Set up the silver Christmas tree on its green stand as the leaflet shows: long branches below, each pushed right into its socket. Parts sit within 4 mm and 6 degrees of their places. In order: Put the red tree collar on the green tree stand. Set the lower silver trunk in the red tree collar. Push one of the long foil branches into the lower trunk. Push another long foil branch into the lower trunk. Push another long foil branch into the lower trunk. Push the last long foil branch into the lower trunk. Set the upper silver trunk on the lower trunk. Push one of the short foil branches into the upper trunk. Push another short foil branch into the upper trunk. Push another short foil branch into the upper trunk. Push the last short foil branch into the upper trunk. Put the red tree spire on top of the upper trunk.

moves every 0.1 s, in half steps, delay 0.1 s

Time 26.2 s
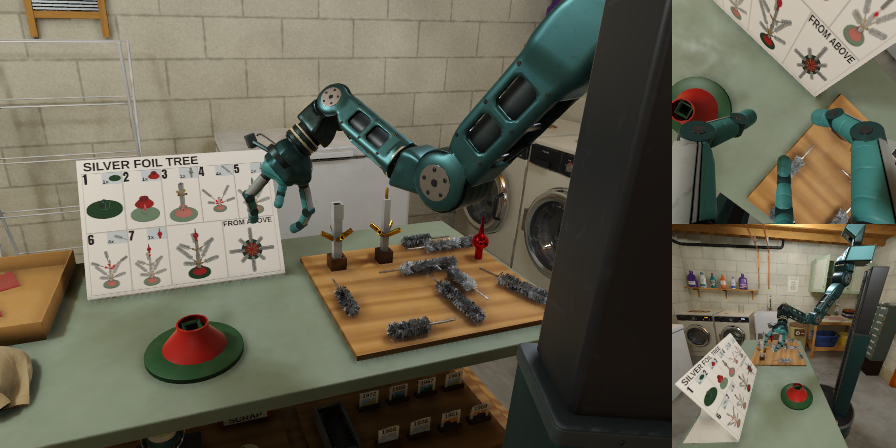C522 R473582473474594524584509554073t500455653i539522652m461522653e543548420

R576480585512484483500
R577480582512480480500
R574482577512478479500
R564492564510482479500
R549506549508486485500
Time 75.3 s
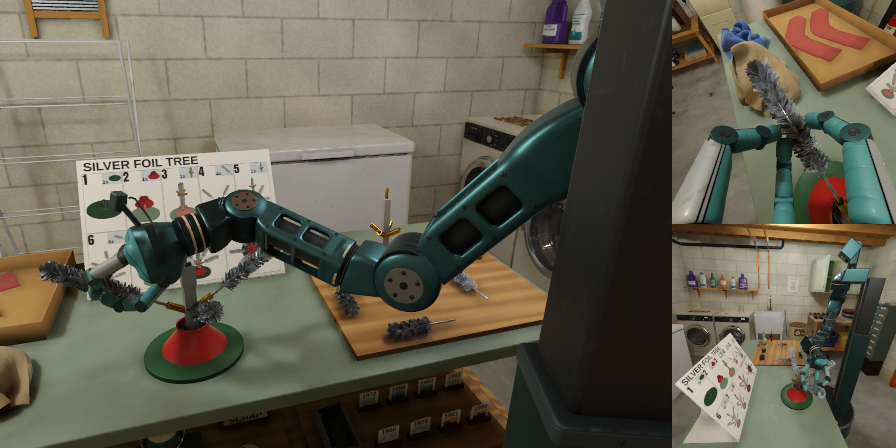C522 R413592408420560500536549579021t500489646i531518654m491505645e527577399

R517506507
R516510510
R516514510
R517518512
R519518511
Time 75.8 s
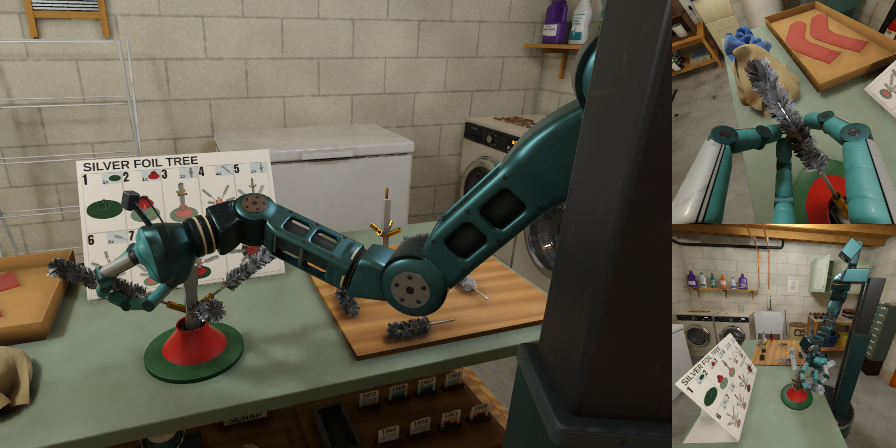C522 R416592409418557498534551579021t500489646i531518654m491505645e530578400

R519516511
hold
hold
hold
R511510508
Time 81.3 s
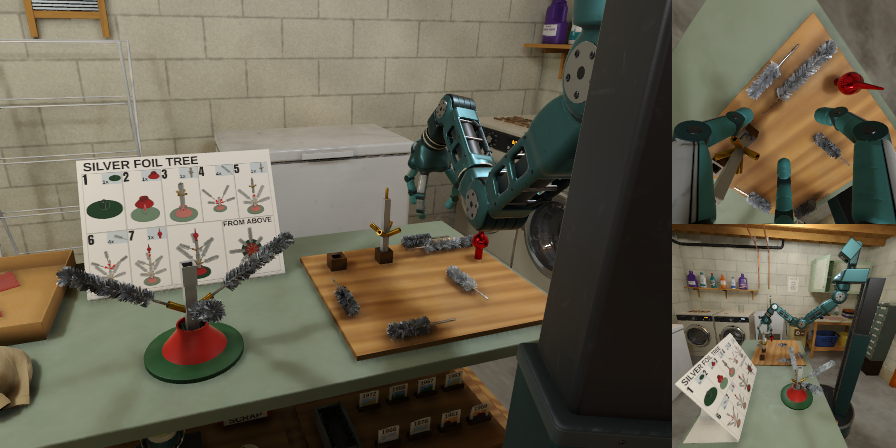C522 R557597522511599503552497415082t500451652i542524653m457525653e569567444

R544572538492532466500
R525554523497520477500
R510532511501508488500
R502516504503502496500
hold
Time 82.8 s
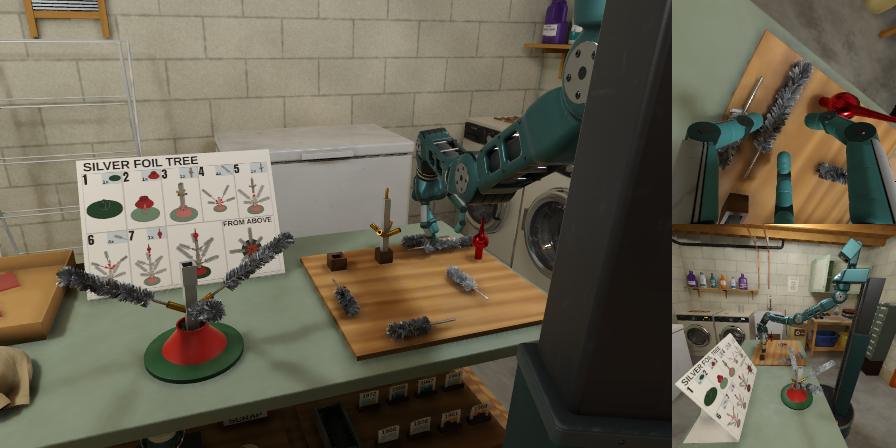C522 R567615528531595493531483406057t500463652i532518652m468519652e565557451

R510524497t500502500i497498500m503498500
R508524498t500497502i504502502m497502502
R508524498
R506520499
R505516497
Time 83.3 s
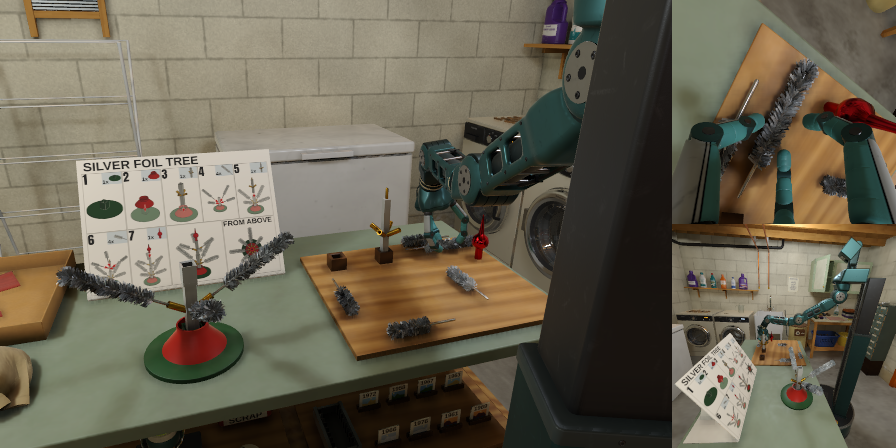C522 R569622528531595493531483406053t500465653i530517652m470517652e566558450

hold
R500502500
hold
hold
Rt500503500i497498500m503498500
Rt500506500i495497500m505497500
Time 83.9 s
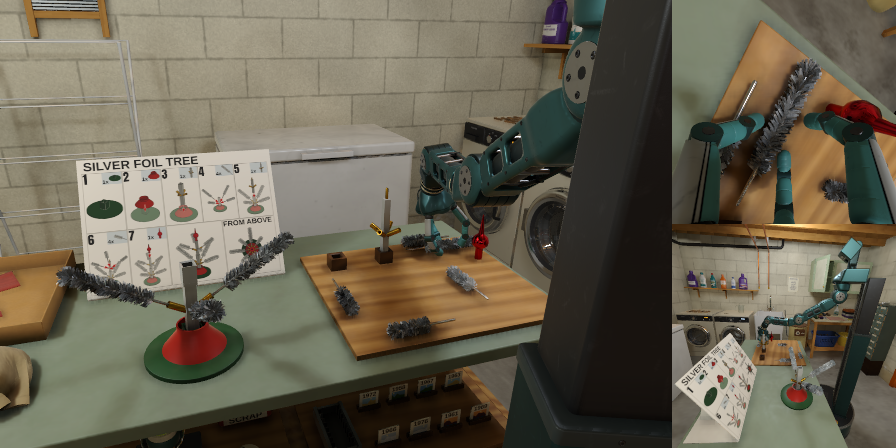C522 R570623528531595493531483406054t500465653i531518653m470518653e566558450

hold
Rt500506500i495497500m505497500
Rt500501500i499499500m501499500
Rt500510496i488493495m512493495
Rt500520491i477487488m523487488
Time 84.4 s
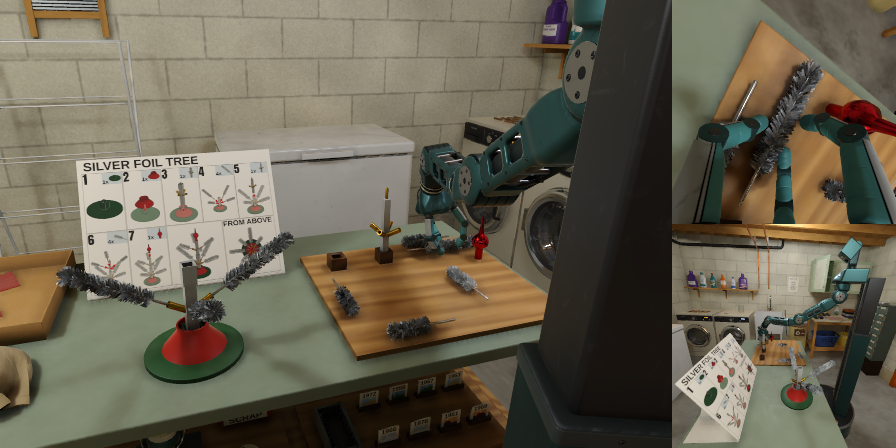C522 R570623528531595493531483406044t500470653i526515653m474515653e566558450

Rt500526487i471483482m529483482
Rt500527487i476486486m524486485
Ri481488489m519489489
Ri489492494m510493495
Ri491492495m508492496
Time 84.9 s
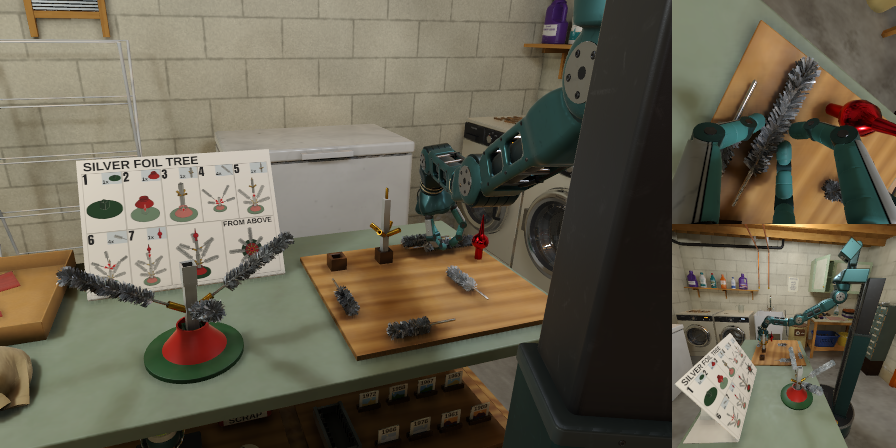C522 R570623528532595493531483406027t500466653i514508647m487507647e566558450

Ri491491495m508491495
Ri492490495m508490495
R502490499i492489495m508489495
R500480500i493488495m507488495
R500472500i494487495m506488495
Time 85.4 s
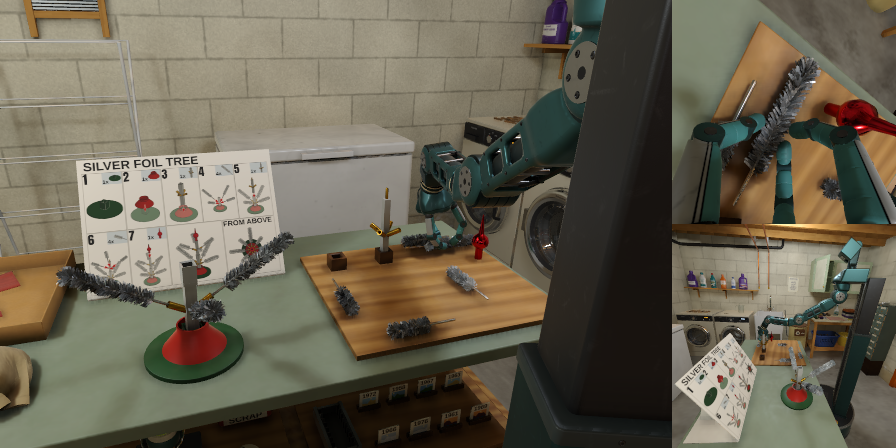C522 R570622528531595493531483406027t500466653i514508647m487508648e566559450

R500466500i494487495m506487495
R500464500t500532486i495486495m505487495
R500468500i495486495m505486495
R500482500i496486495m504486495
R500494500t500532485i497486495m503486495
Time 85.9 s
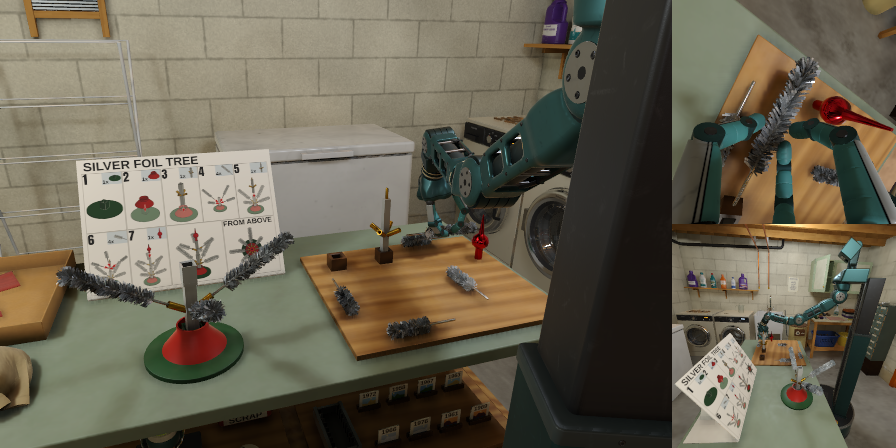C522 R570613528531595493531483406027t500466653i514508648m487508648e567559450

Ri497485495m503486495
Ri498485496m502485496
R499498498498498501500i499485496m501485496
R493484495500492504500i499485497m500485497
R482466491504484509500i499485497m500485497
R469440482508472516500i499485497m500485497
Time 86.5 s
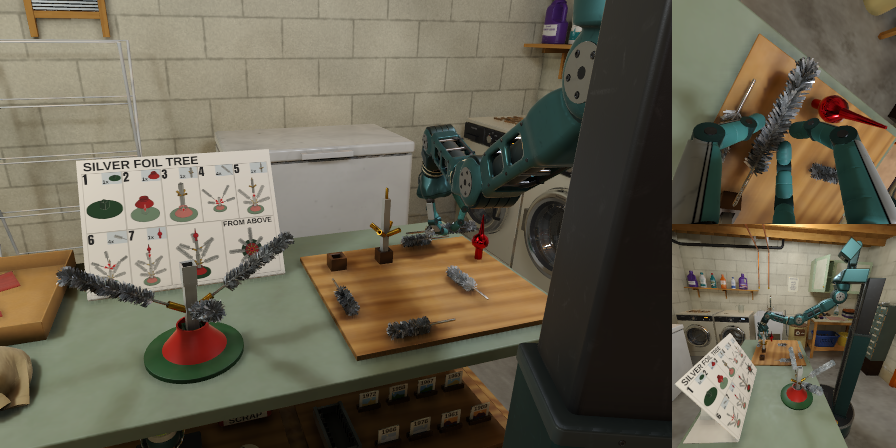C522 R569612527530595494533483407027t500466653i514508648m486508648e567559449

R455416473511460521500t500533484i499485496m501485496
R449400470512454523500i499485496m500485496
R445394467516450523500i499485496m500485496
R444392468520448521500i499485496m500485497
R441398467521450519500i499485496m500485497
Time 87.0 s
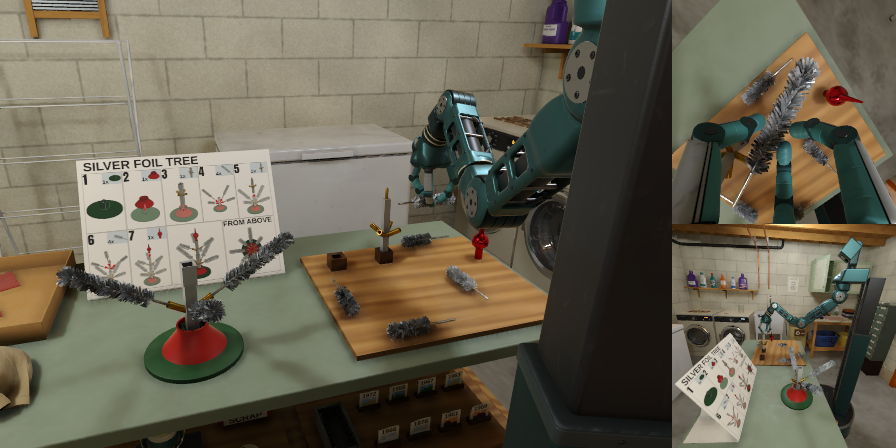C522 R557589521511599513566502425027t500466653i514508648m486508647e569566444

R434412466520454517500i499485497m500485497
R424432464518460513500i499485497m500485497
R408462463512470510500i499485497m500485497
R393488460508478507500i499485496m500485497
R384504460505484506500i499485496m500485497
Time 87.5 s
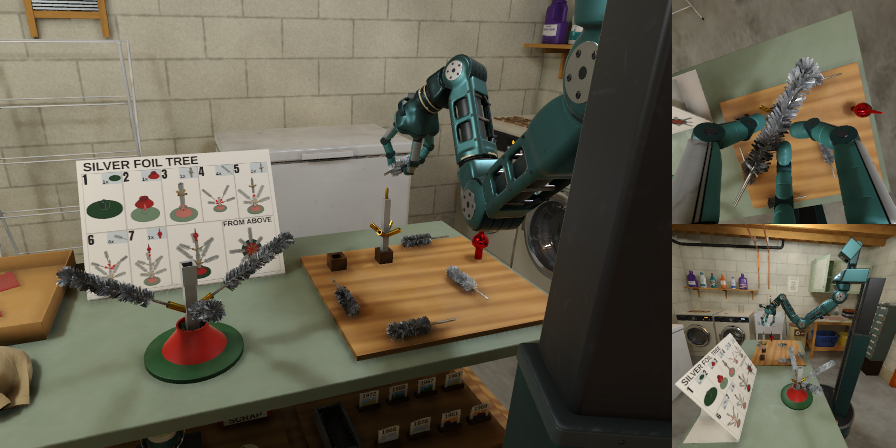C522 R537569512489595530588523458028t500466653i514508648m486508647e566567443

R381512459505486506500i499485496m500485497
R383516458505486506500i499485497m500485497
R385516457504486504500i499485497m500485497
R383514458504488504500i499485497m500485497
R383514458507488505500i499485496m500485497
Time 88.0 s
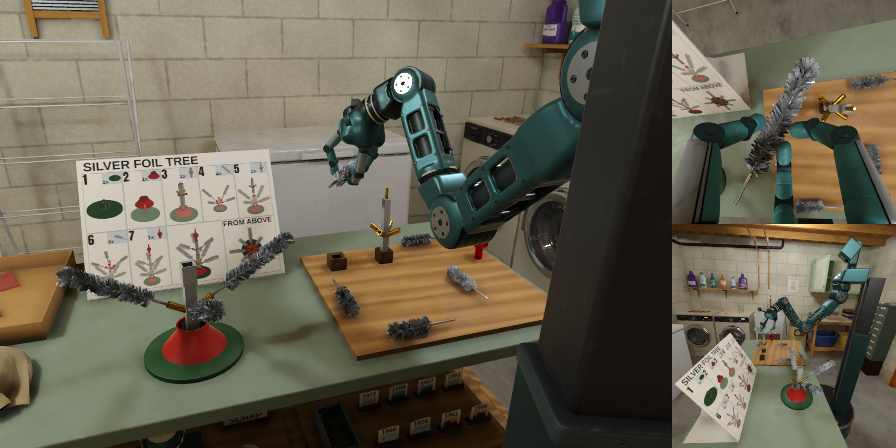C522 R505572500480592533592529473028t500466653i514508648m486508647e551571435

R383516458507486505500i499485496m500485497
R383516458507486505500i499485496m500485497
R384514455510482506500i499485497m500485497
R387516454513478509500i499485497m500485497
R390518450519468511500i499485497m500485497
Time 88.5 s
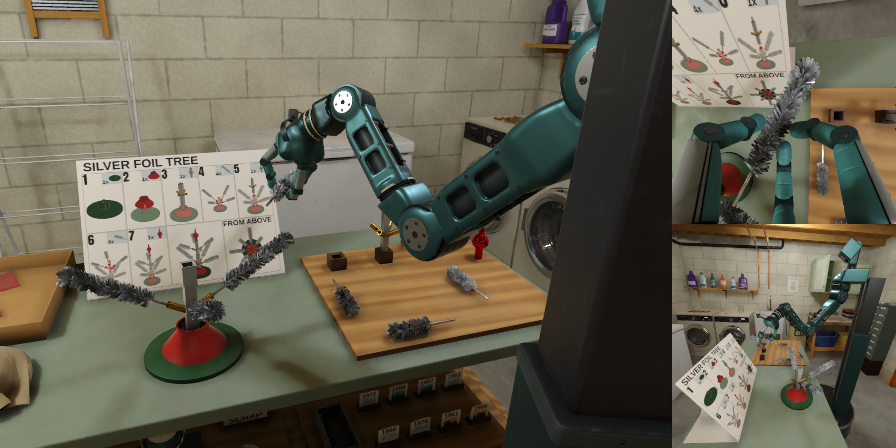C522 R472576488472589536593534487028t500466653i514508648m486508647e538571426

R392522445527460513500i499485496m500485497
R394522441536454513500i499485496m500485497
R396524440541452515500i499485496m500485497
R401524440543456514500i499485497m500485497
R410526442542462512500i499485497m500485497
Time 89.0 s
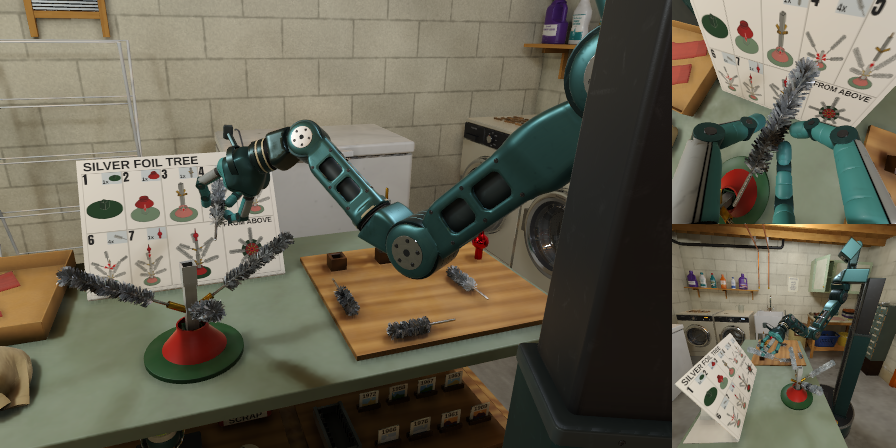C522 R442581473448574543585541532028t500466653i514508648m486508648e533574416

R436526447534470510500i499485497m500485497
R461524454523480506500i499485496m500485497
R486518467513490504500i499485496m500485497
R499512480505496502500i499485496m500485497
R504506491i499485497m500485497
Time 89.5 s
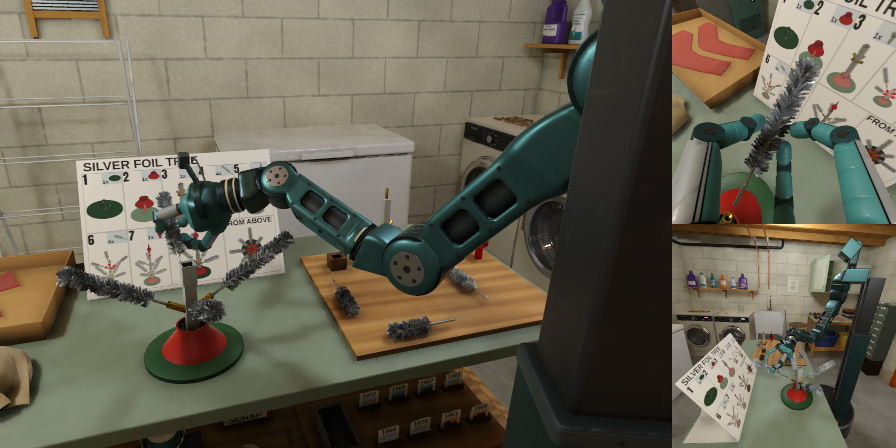C522 R426587460433557547572535560028t500466653i514508648m486508648e532577409

R501502497i499485497m500485497
Ri499485497m500485497
Ri499485496m500485497
R502500499i499485496m500485497
R504504496501500502500i499485496m500485497
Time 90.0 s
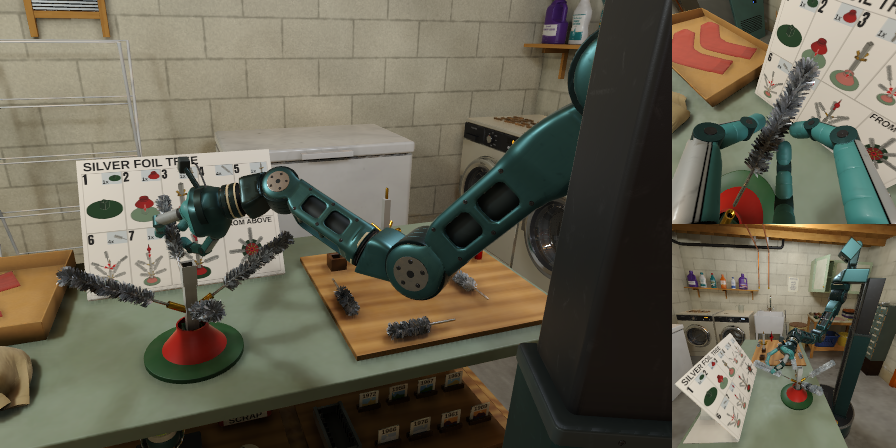C522 R426588458433557547571534561028t500466653i514508648m486508648e532577408

R507508492504500503500i499485497m500485497
R506508490i499485497m500485497
R505506488i499485497m500485497
R504506491i499485496m500485497
R504508491i499485496m500485497
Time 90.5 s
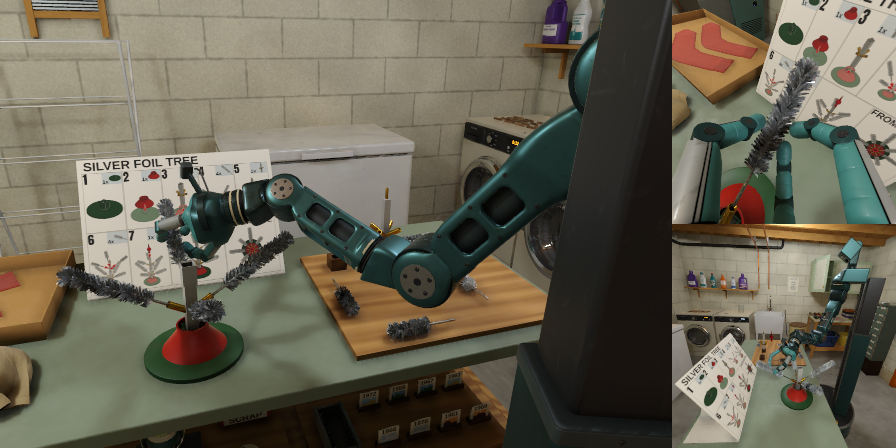C522 R428590456432555548571534562028t500466653i514508648m486508648e534579406

R506506490503500501500i499485496m500485497
R506504490504500503500i499485496m500485497
R507508487i499484496m500485497
R508512485i499484496m500485497
R507514483i499484496m500485497
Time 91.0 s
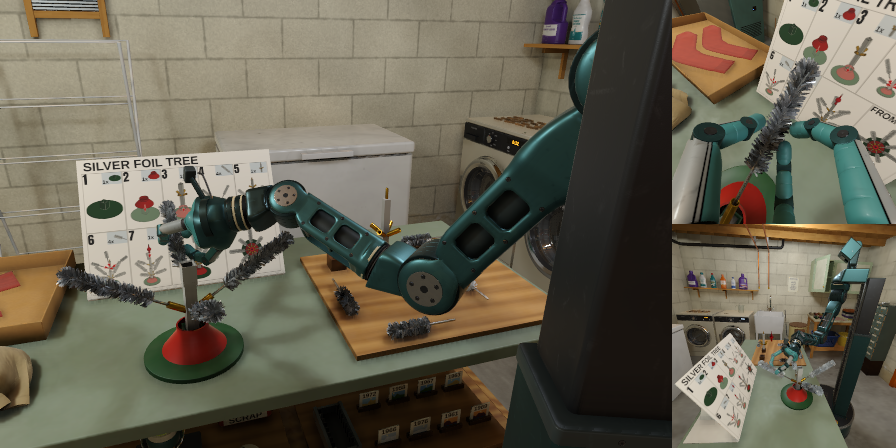C522 R429591455431553549571535562028t500466653i514508648m486508647e537581404

R508516480i499484496m500485497
R507518479i499484496m500485497
R507518479i499484496m500485497
R507516483i499484496m500485497
Ri499484496m500485497
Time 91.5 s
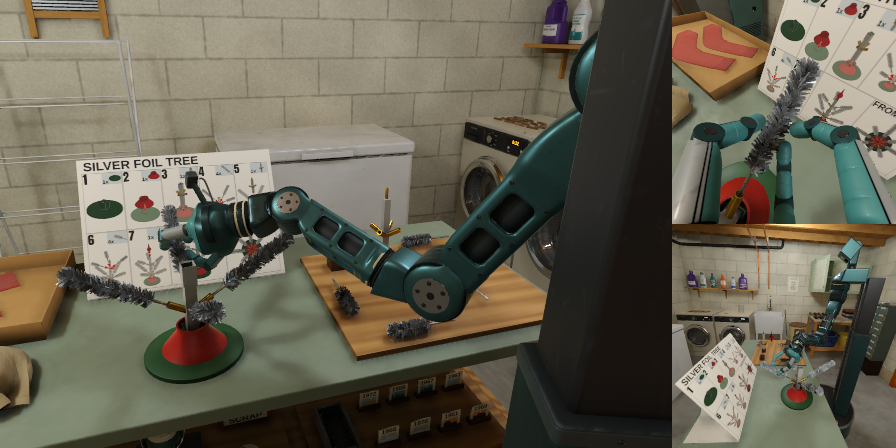C522 R430592452431553550571535562028t500466653i515508648m486508647e538583403

Ri499484496m500485497
Ri499484496m500485497
Ri499484496m500485497
R504512485i499484496m500485497
R506516481500496496500i499484496m500485497
R505516479i499484496m500485497
R506516481i499484496m500485497
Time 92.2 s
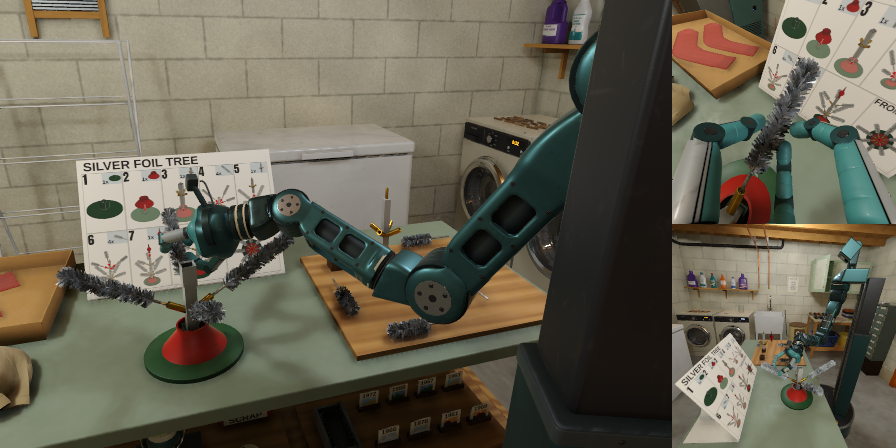C522 R431593451431553549571534562028t500466653i515508648m486508647e539583402

Ri498484496m500485497
R505516484i498484496m500485497
Ri498484496m499485497
Ri498484496m499485497
R504514485t500525489i496491497m502493498
R503508492499498498500t500509497i499496499m500496499
R502500499500500500500t500499500i501500500m499500500
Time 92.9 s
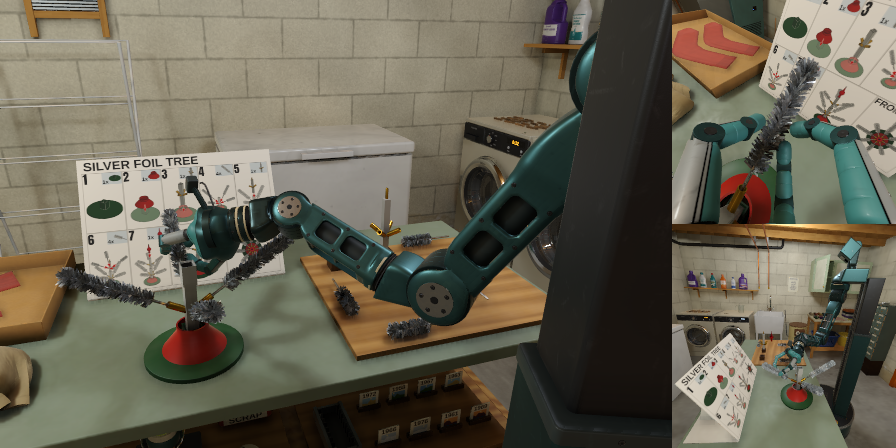C522 R431593451431553550571534562028t500466653i515508648m486508648e539584401

R503498501t500499500i501501500m499501500
Rt500499500i502501500m498501500
Ri503502500m498501500
Rt500496499i508505501m492505501
R504492498t500490499i516509503m480512503
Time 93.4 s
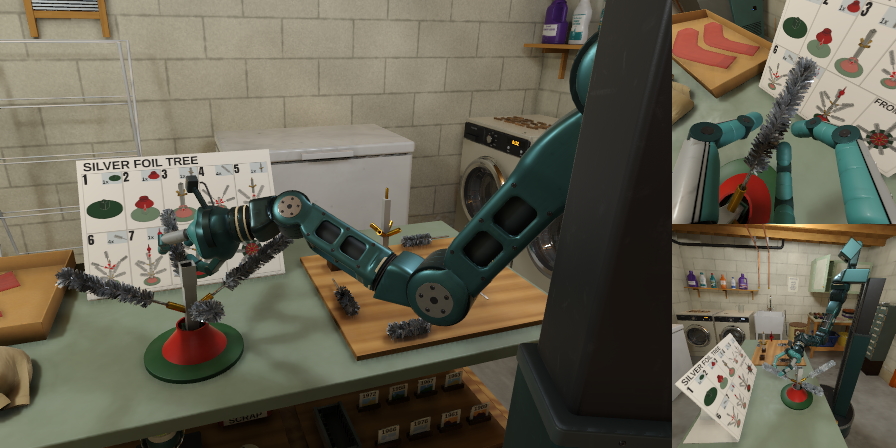C522 R431593451431553550571534562033t500462653i516510648m484509648e539584401

R508480498t500486500i521512504m475514504
R513464503498498496500t500490500i518510503
R510452511496498491500t500497500
R493442530488496477500t500502499i505503500
R476438550480494461500t500502500
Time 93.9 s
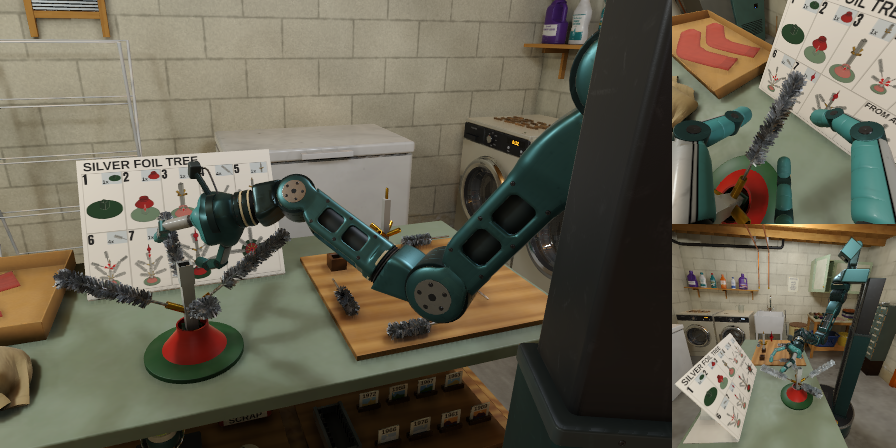C522 R433586452432555548571533562079t500449653i540523652m459524652e538583403

R473440567474496453500i502501500
R488446573472500454500
R531452570474508466500
R572458562477516480500
R598464558482524491500
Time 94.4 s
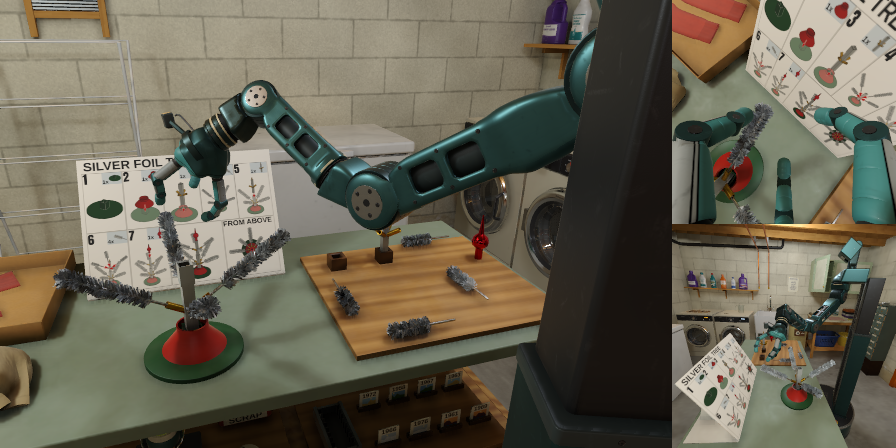C522 R432572468458585532580518557081t500451653i542524652m458524652e518555424

R609468557484528495500
R613472555484530495500
R610474554487530496500
R611474556488530495500
R611472556488530495500
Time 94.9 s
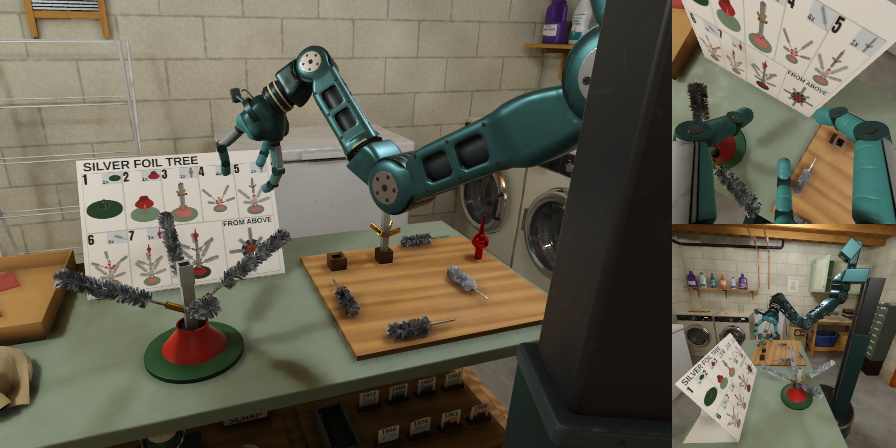C522 R461564484471592527593519532081t500451653i542524652m458524652e528555435

R613470555488530495500
R613474555490530494500
R610480554490530494500
R609488553490528494500
R607510547492524493500
